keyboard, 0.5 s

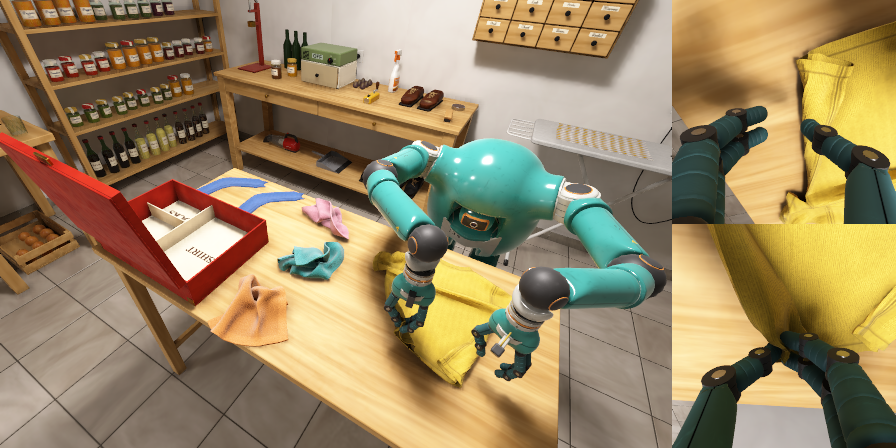R 186 630 423, -3 100 -8, 93 0 -37, 0, tips 0 -9 146, 12 4 146, -12 4 148. L 368 636 343, -1 100 -1, -62 0 78, 31, tips 0 25 145, 12 -24 147, -12 -23 147. Base. Camera 714, 3 63 78, 100 -5 0

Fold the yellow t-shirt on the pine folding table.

R> a43 f8 s3 k2 e1 j1 L> a34 f2 w9 k2 q3 j1
